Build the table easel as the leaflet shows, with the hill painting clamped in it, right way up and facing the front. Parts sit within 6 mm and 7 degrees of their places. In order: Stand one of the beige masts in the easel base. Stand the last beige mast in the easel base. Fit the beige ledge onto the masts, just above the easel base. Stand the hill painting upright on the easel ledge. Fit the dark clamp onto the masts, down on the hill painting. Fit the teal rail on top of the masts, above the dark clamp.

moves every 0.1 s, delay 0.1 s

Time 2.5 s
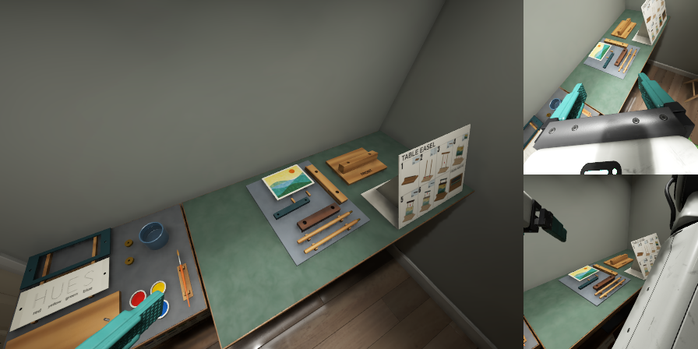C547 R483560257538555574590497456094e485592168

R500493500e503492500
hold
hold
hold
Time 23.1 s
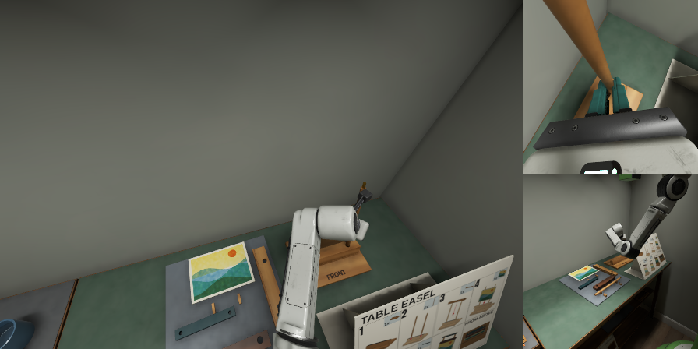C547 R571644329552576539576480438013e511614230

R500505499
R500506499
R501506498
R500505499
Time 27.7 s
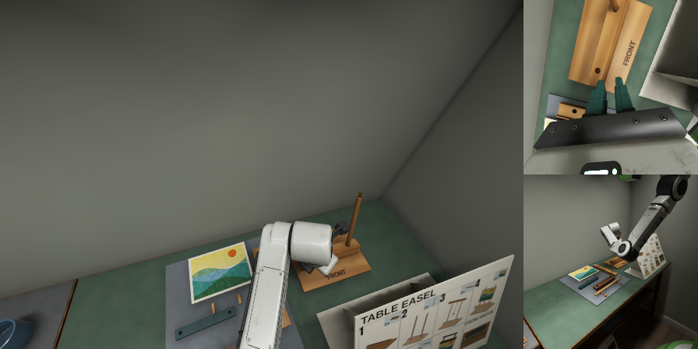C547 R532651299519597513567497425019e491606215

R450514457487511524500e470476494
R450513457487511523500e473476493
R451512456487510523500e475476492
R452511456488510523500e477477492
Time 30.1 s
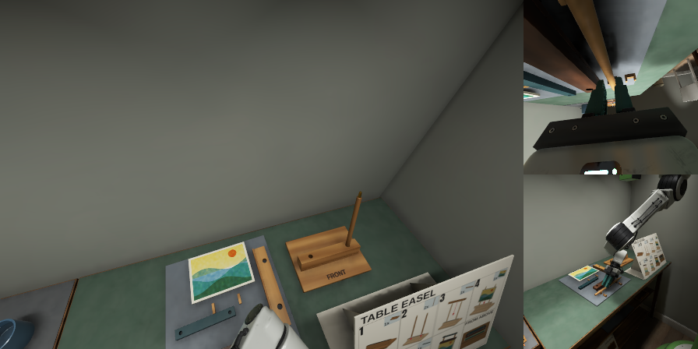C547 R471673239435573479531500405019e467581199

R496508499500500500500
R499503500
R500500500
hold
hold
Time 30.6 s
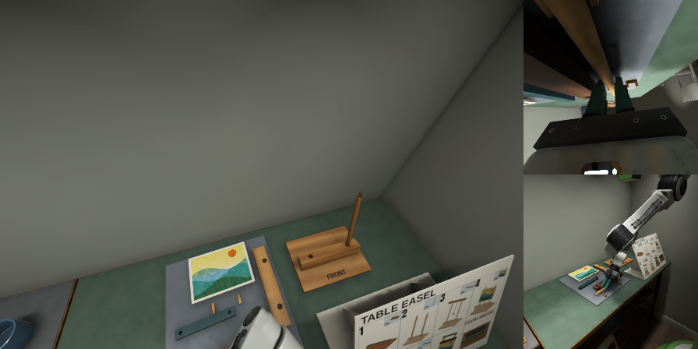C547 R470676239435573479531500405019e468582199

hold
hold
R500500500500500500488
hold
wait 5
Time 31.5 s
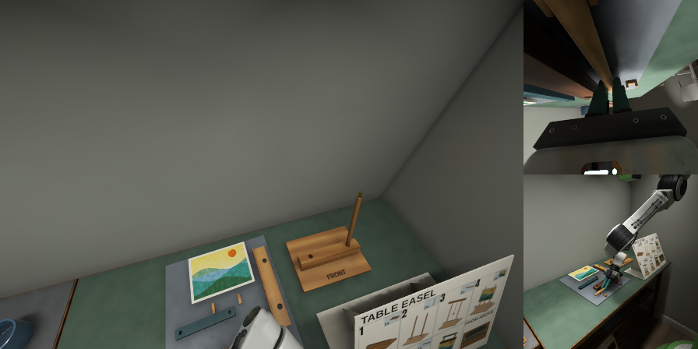C547 R470676239435573478531500405012e468582199

hold
R500490500
R500479500
R501473502
R505471506500499499500
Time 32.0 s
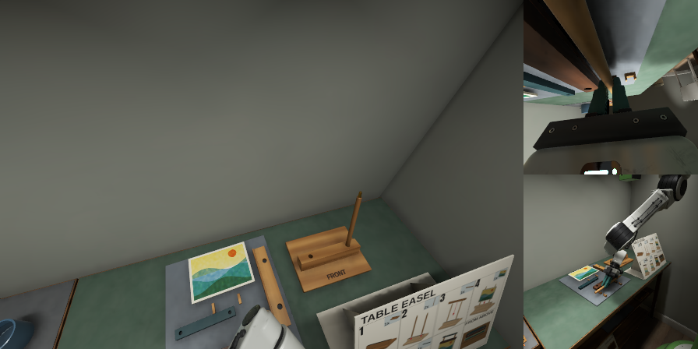C547 R470669240435573479531500405012e466579197

R514471518502497494500e495491503
R522472530506495488500e497495505
R531475538509493481500e501501502
R536479543511491476500
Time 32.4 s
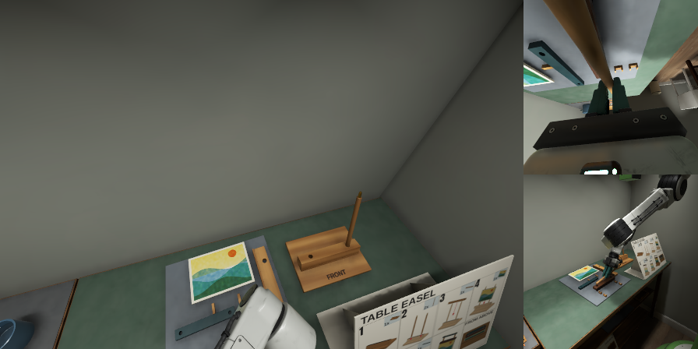C547 R479657251450584481538501407012e465577198

R538482546512490474500
R539485547513489473500
R540486547513489473500e515523504
R540487548513489472500e517524508
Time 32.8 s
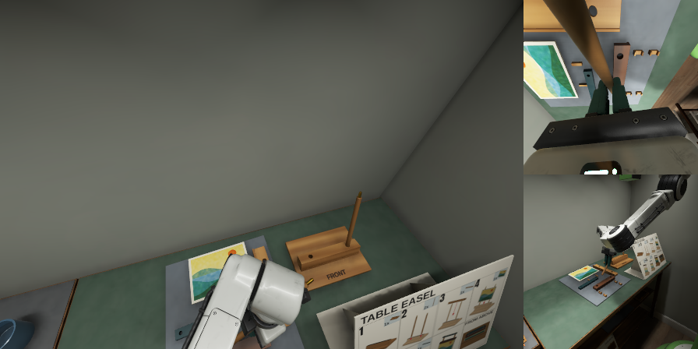C547 R496650271488599492552500415012e470585199

R541488549513489472500e520526510
R542489550513489472500
R543490550513490473500
R542490550513490473500
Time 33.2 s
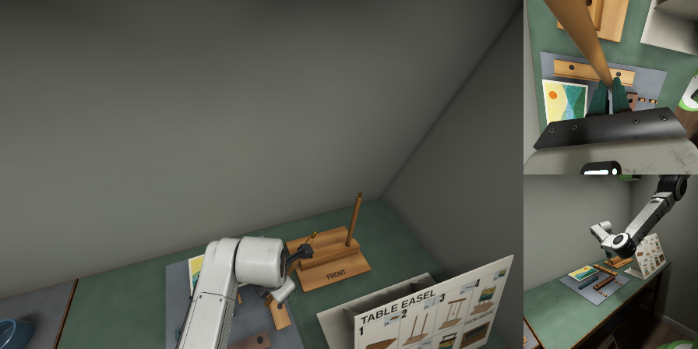C547 R513645292528595511563491423012e480597204

R542491550512489474500e531527515
R541493550511490476500e530524518
R537497544509493483500e525518521
R531500536506495489500e518511521
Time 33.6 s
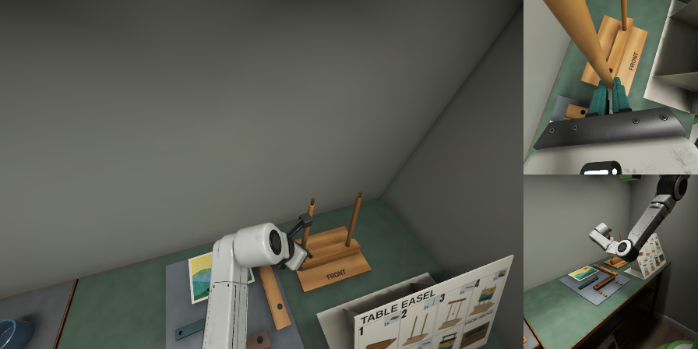C547 R530641312555578530568480429012e491606213

R523503525
R515505516
R507504507
hold
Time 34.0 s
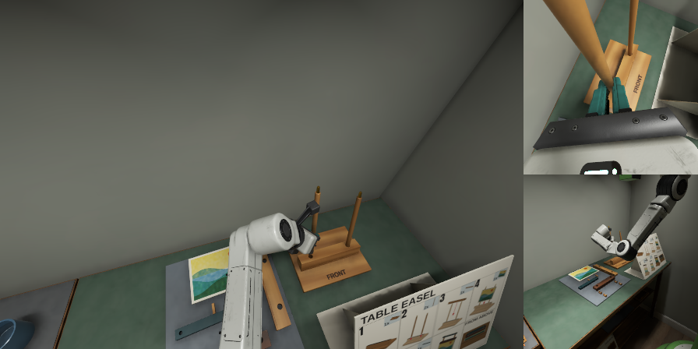C547 R537642320557575533568479430012e494607218

hold
R501500500
hold
hold
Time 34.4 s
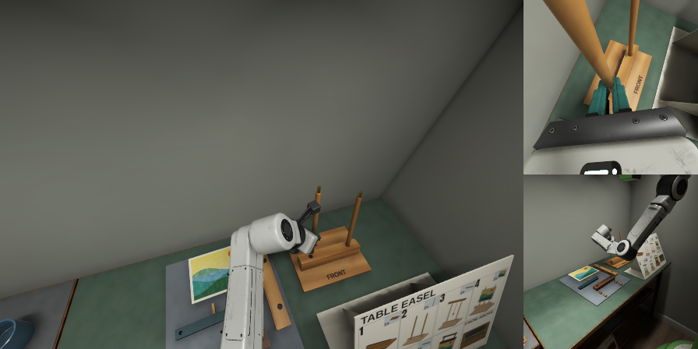C547 R537643320557575533568479430012e494608218

hold
R500501500
R500503499
R500505499
R500505499
R500505498
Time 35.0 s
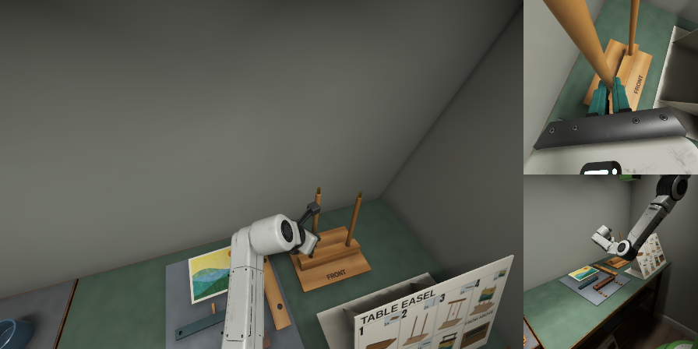C547 R537644319557575533568479430012e495608218

R500505498
R500505499
R500505499
R500505498
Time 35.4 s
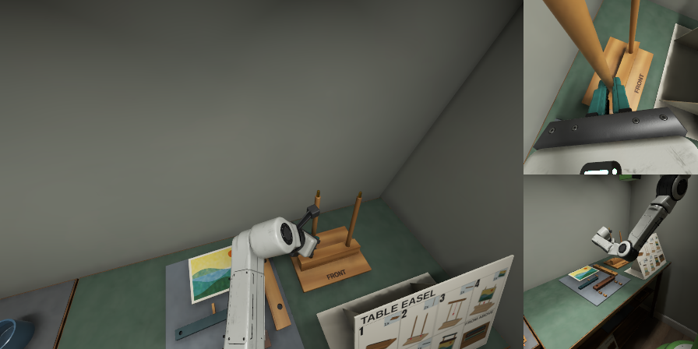C547 R537646319557575533568479430012e496609217

R500505498
R501505499
R501505499
R501505498
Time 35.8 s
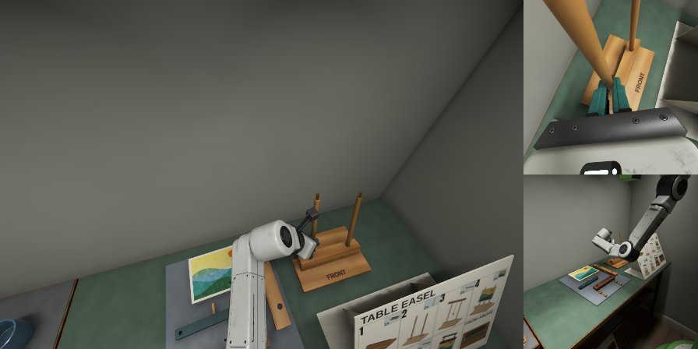C547 R537649318557575533568479430012e497610216

R501505498
R501505498
R500505499
R500505499
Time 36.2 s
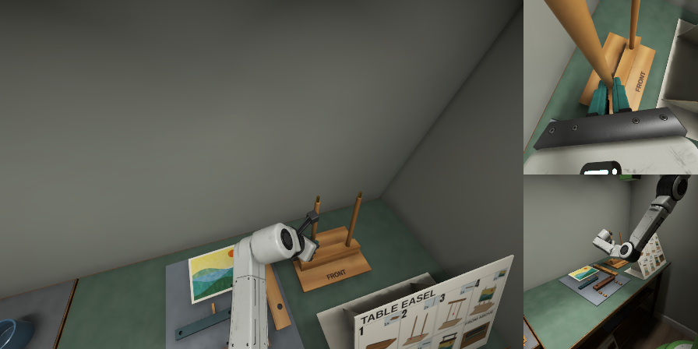C547 R537651318557575534569479430012e498611216

R500505499
R501505498
R501505498
R501505498
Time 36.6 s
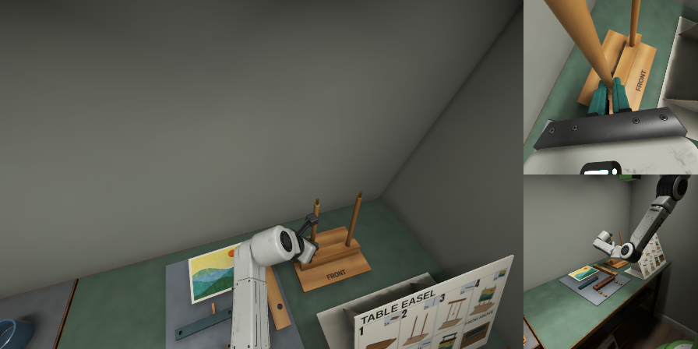C547 R537653317557575533569479430012e499611215

R501505499
R500505499
R501505498
R501505498
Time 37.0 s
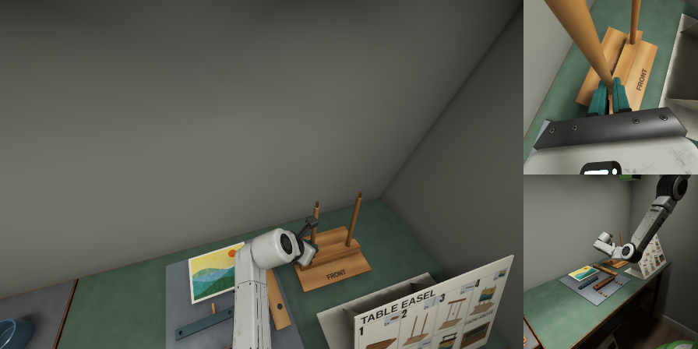C547 R537656317557575533568479430012e500612214

R501505499e499500499
R500503499
R500502499
hold
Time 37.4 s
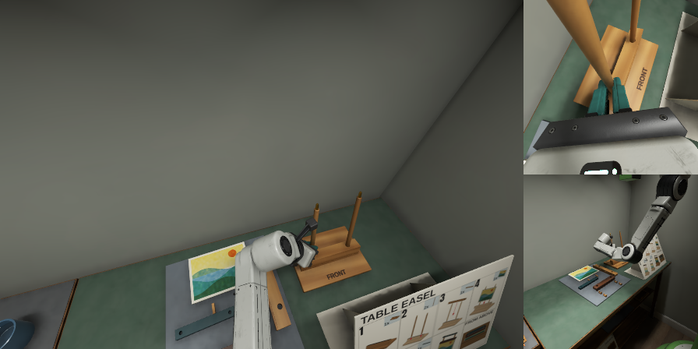C547 R538657316557575534568479430013e500612214

hold
R500500500500500500500
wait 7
R500500500500500500510
R500500500500500500509
hold
hold
hold
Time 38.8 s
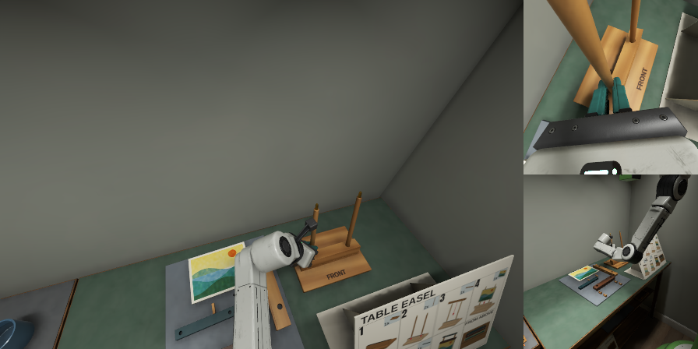C547 R538657316558575534568479430020e500612214

hold
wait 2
R494493496500500500535
R488486492
R484480490
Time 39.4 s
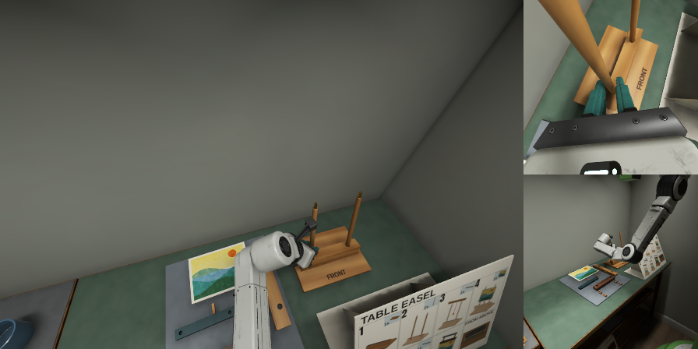C547 R536655315557575534569479430022e499612212

R484478491500501501500
R486481493503503503500
R489486496507505505500
R490491500512509510500
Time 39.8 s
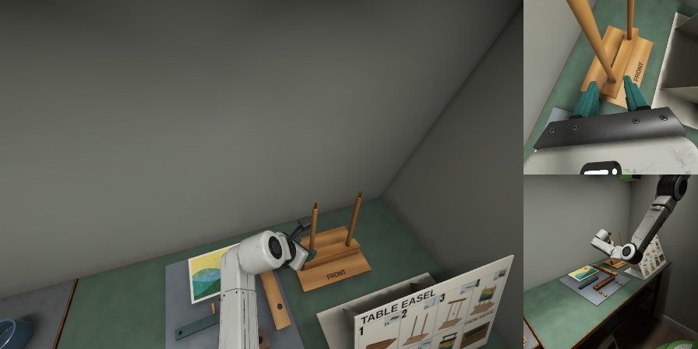C547 R530647312556575535567483428054e496610209

R490494502517513514500e491495491
R491498502519515518500e491494489
R491500501519516520500
R493502500518517522500
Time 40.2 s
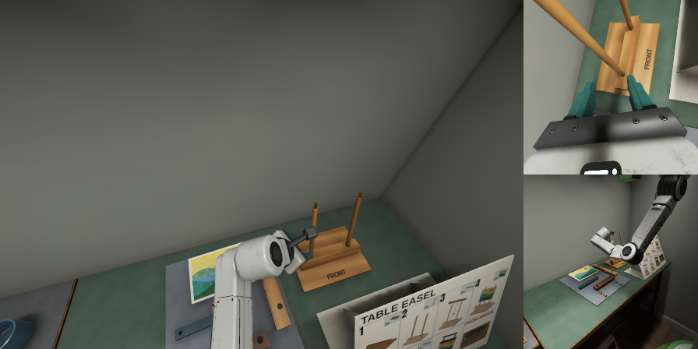C547 R525645312546577544552516416057e492608204

R492504497516517523500
R493505494514517523500
R493506491513518524500
R493507487512518525500
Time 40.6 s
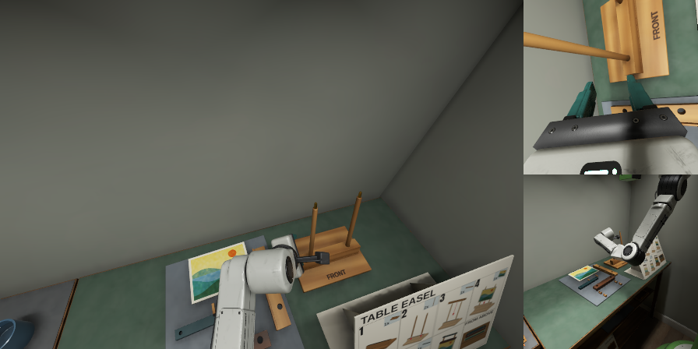C547 R522647311532579552518549415057e489605198

R492508484510518525500e482484484
R492509481507519526500
R492510478506519526500
R492510474504519526500
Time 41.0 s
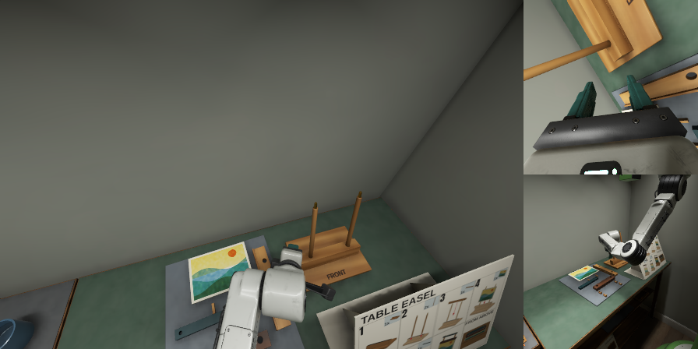C547 R519650304516581556473558423057e481597191

R492512471502519526500
R491513468501519526500
R492514466499520526500
R491516464497520526500
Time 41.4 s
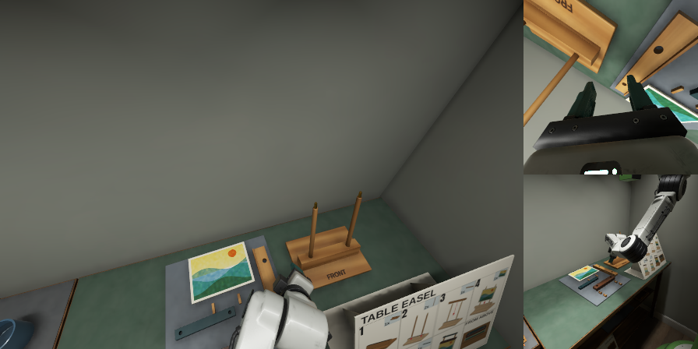C547 R515656291500582557433543439057e475589185

R491518463495520525500
R492520466494518523500
R494521472494516519500
R497519482496511513500
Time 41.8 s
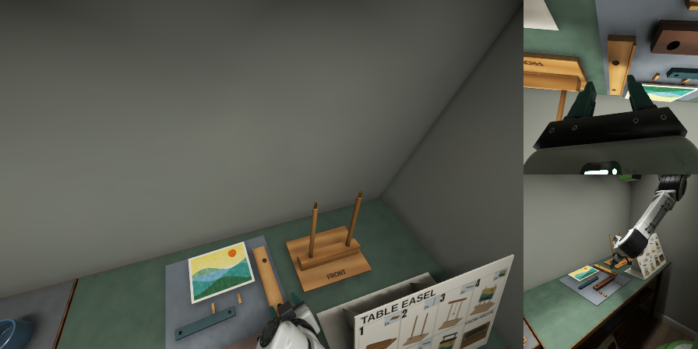C547 R512664276486584553409510460057e472583183

R498515491497506508500
R500508497
R500502499499501501500
hold
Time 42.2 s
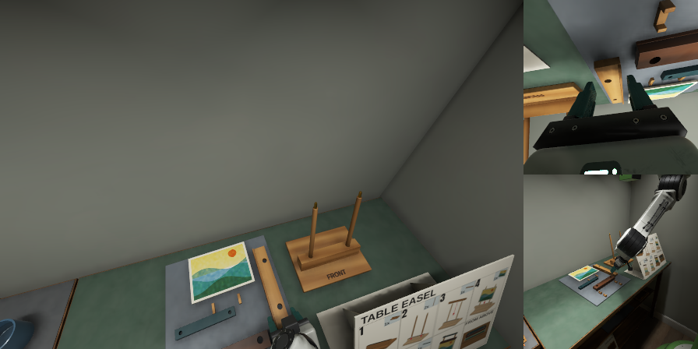C547 R511669272482584552405500468057e472584184

hold
R500500500
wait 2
R500508500500499499500
R500516501
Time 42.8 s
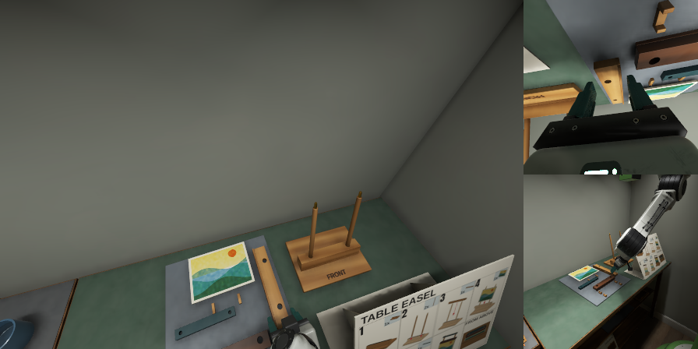C547 R511670272482584551405500468057e472584185

R501518501
R500515500
R500508500
hold
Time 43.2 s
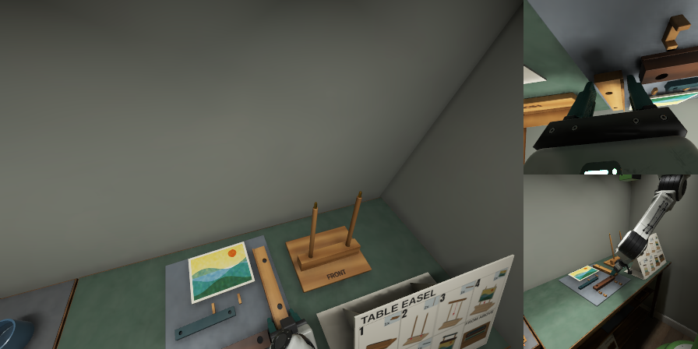C547 R511677273483584551405500468057e474587185

R500500500
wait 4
R500500500500500500460
R500500500500500500460
R500500500500500500460
hold
R501499499500500500460
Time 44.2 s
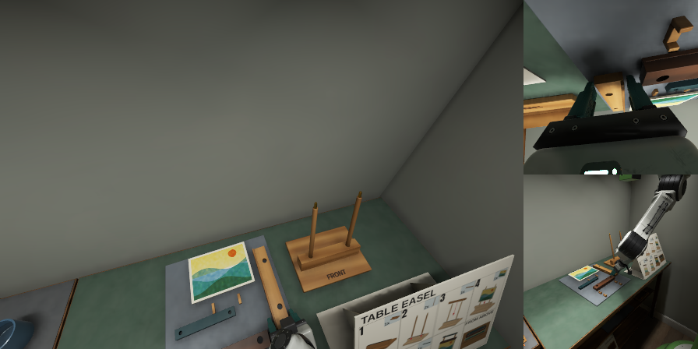C547 R511677273483584551405500468046e474587185

R501499499500500500460
R500500500500500500490
R500500500500500500490
R500500500500500500490
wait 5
R500489500
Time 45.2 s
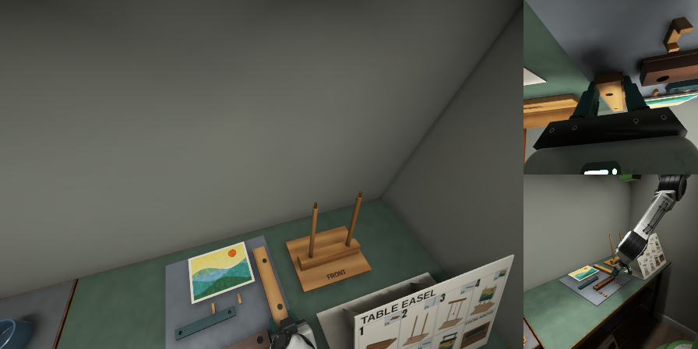C547 R511677272483584551405500468044e474587185

R500479500501500500500
R500476501503502500500
R498477503506504500500
R496472506512509500500
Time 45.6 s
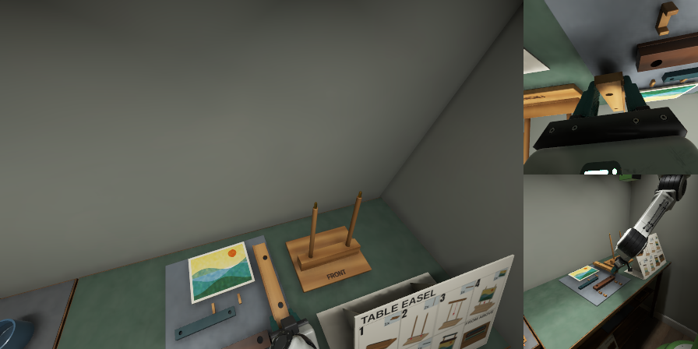C547 R511668273484582555404502470044e471583183

R492464509518515500500
R488454510522522500500
R485445511523528501500
R482439510523532502500
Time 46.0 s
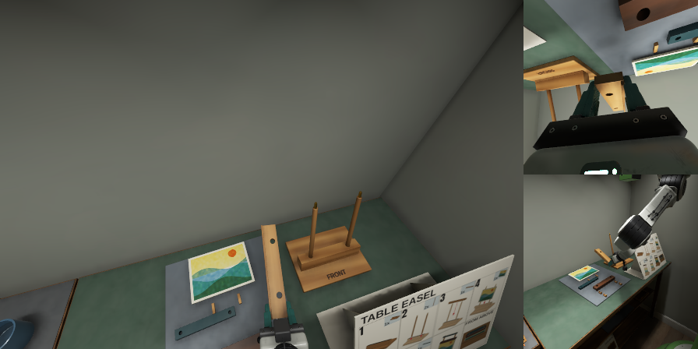C547 R506649277505562578400505502044e464565174

R478436508522533502500
R474437504520534503500
R470440501517534504500e497464491
R465445497515535505500e497475499
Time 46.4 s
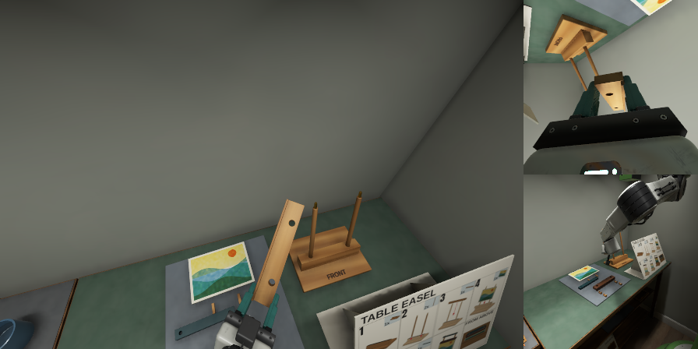C547 R496623279544540580414493551044e461544169

R461452492513536506500e495485508
R460462488510537507500e491490521
R460474484507538509500e488494534
R463490481505539509500
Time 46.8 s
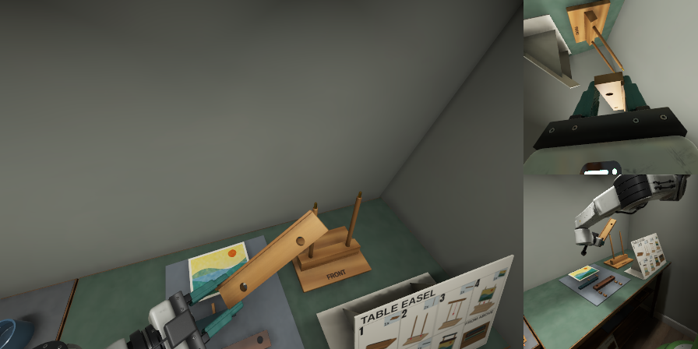C547 R479606274577537551455475586044e457538177

R467504478502539508500
R476518476500539508500
R485528476500539507500
R496536477500539506500
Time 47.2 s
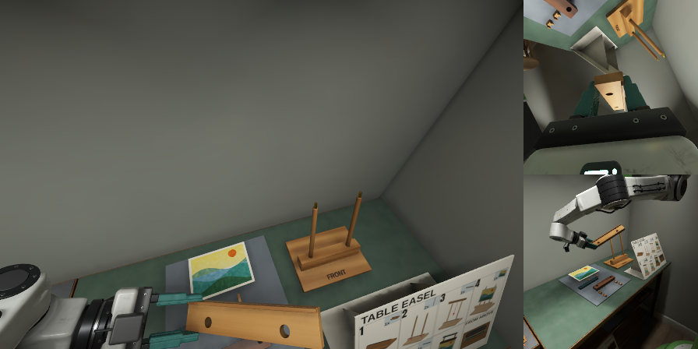C547 R468612263588547502513471595044e453541199

R507541480500540505500
R520543485502540504500
R530542491504540503500
R541537497506540503500
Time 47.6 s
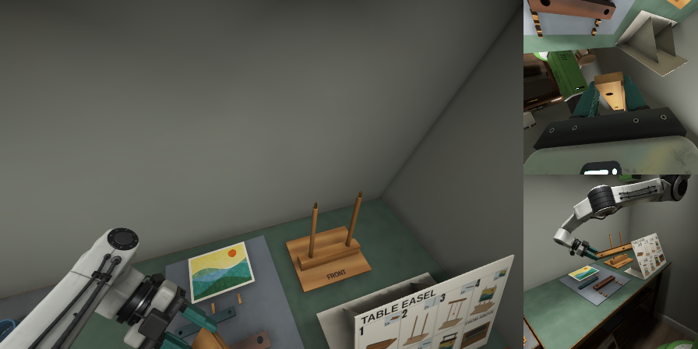C547 R474630256571554455565472570044e455549216

R550531504508539502500
R555522510510537502500
R557515515512535502500
R558507520513532503500e513502538
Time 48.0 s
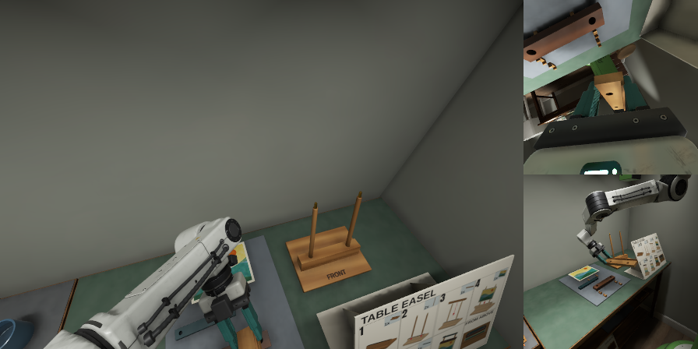C547 R496640260536565433593468519044e459551232

R558501524513530504500e517502542
R556495527513528504500
R555491529513527505500
R554487532513526506500
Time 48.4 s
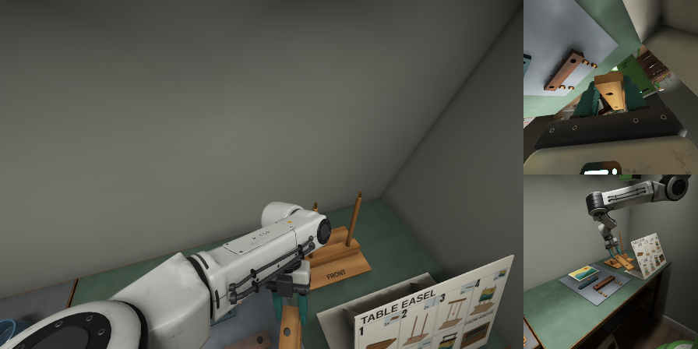C547 R520639272502579439593476472044e468550252

R553484533514526507500
R551481534514525507500e544490552
R550478536513524508500e548488549
R548475538513523509500
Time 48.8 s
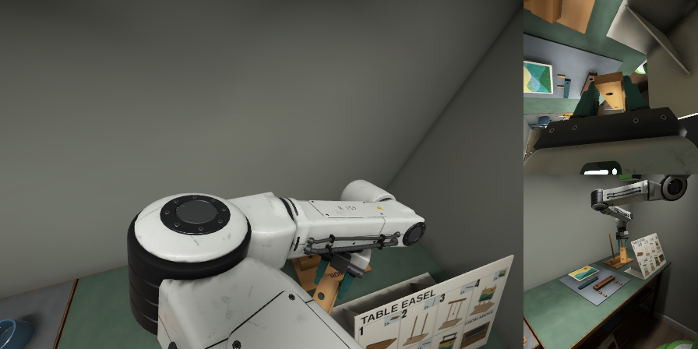C547 R543631287474588461577495436044e487546275

R547473539513523509500
R546471540513522510500
R545469541512521511500e567469533
R543467543512521512500e568462526
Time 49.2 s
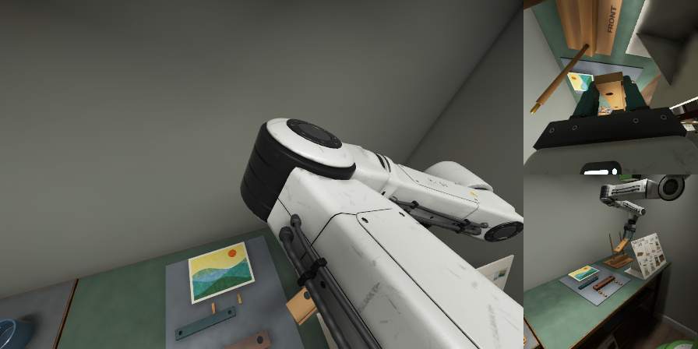C547 R563619304452587491551519416044e513535291

R541465545511521512500e566463518
R538463547510521512500e564461510
R534463548508520513500e558468504
R527465549503519512500e544479500
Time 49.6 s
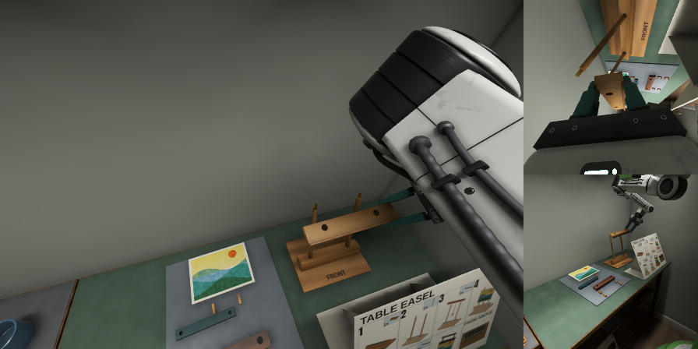C547 R579604324439576520518538409044e540520296

R518469548497516510500
R504482538490509505500
R492495526483501500500
R483507514476493494500
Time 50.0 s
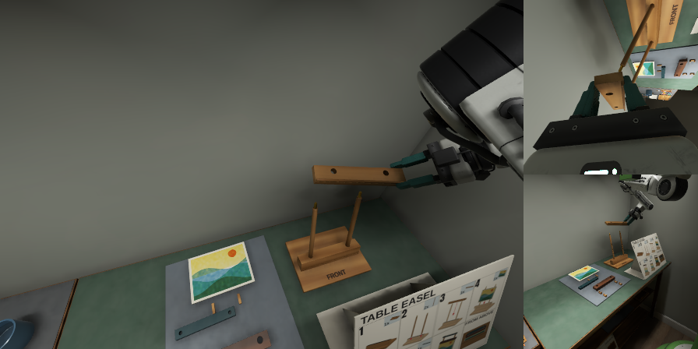C547 R583596340436575519501526403044e548517296

R480513505472487491500
R481514498472485491500e502520502
R486512496476487492500e508518501
R492507496482491494500e510515500
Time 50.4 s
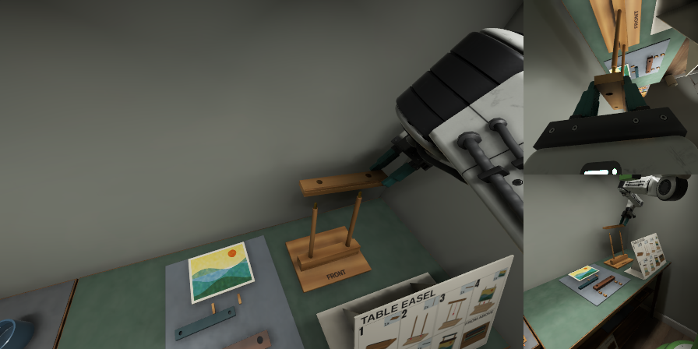C547 R575601341448582476522485403044e548526297

R496504496488494497500e510513500
R498501497494497499500e506508501
hold
hold
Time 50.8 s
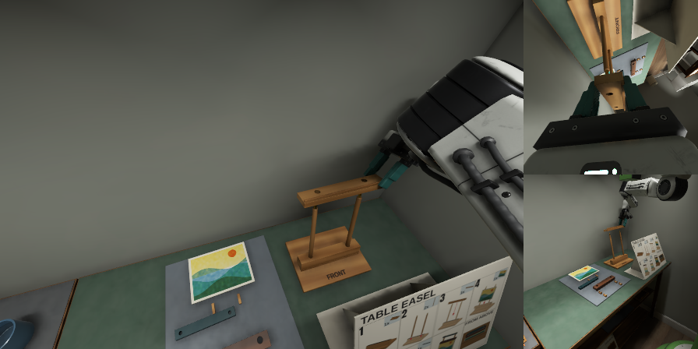C547 R574603340452580464526474407044e551529297

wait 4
R500501500
R500503499
R500504499
R500504498499500501500
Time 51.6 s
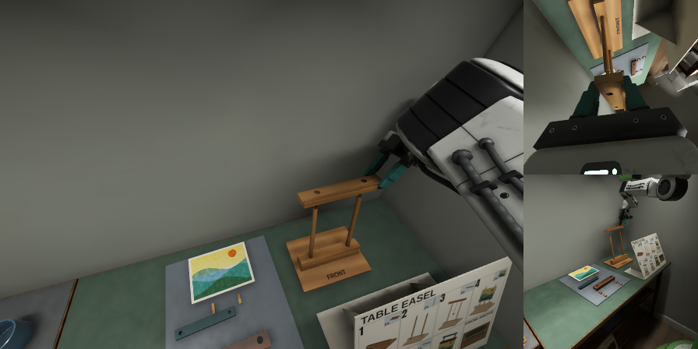C547 R574604340452580464526474407044e550530297

R500505498
R500505498
R500504499
R500504499
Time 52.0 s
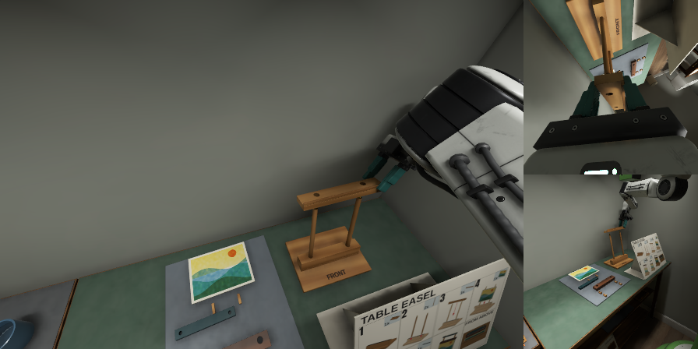C547 R574606339452580464526474407044e551531297

R501504498
R500505498
R500505498
R500505498
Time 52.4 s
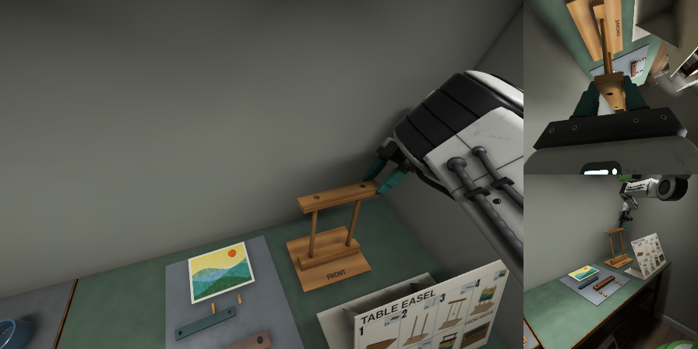C547 R574608339452580464526474407044e551533297

R501504498
R501504498
R500505499
R500505499
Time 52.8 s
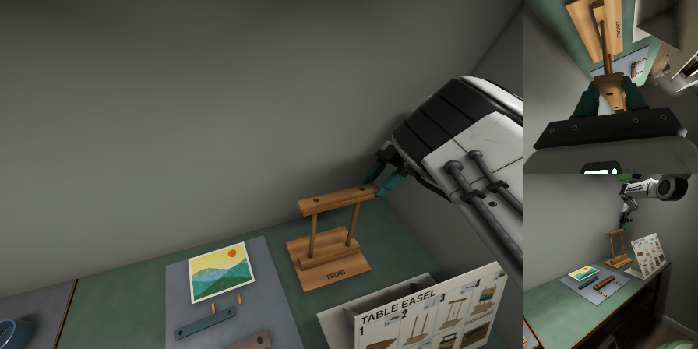C547 R575610338452580464526474407044e551534297

R500504498
R500504498
R500505498
R501505498
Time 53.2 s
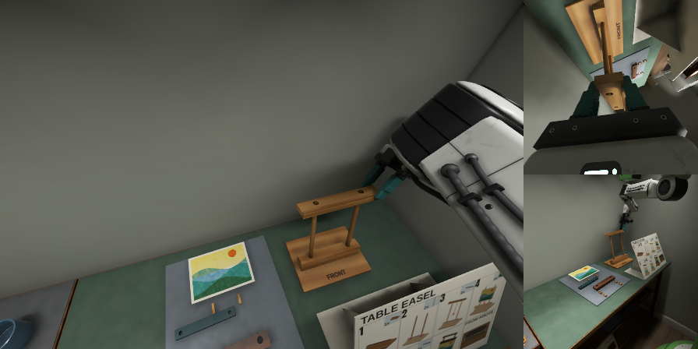C547 R574613338452580464526474407044e551535297

R501504498
R500504498
R500505499
R500505499
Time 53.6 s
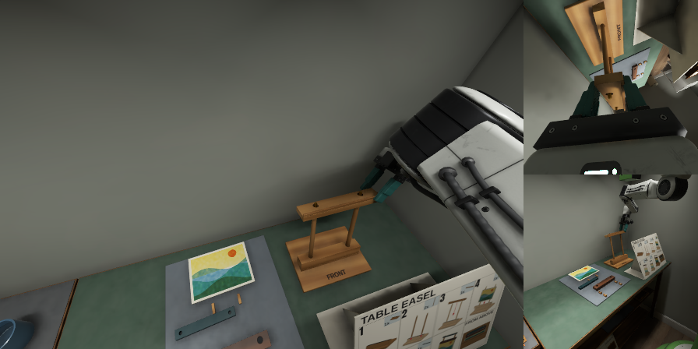C547 R575615337452580464526474407044e551536297

R501503499
R500500499
hold
hold
